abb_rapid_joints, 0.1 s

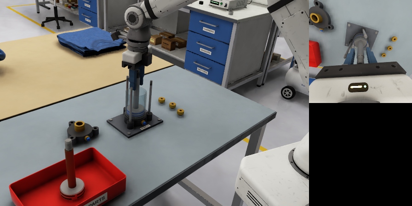R joints -38 34 88 0 58 1, 520 363 153, 0 0 -100, 61 -79 0, 35. Torso joints 480. Camera -327 716 611, 77 -39 -50, -41 -91 7
MoveAbsJ [-38.4,33.8,88.5,-0.1,58.0,0.6], vmax, fine, tool0;
g_MoveTo 35.4;
Set_torso [480.0];

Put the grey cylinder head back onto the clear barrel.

g_MoveTo 36.4;
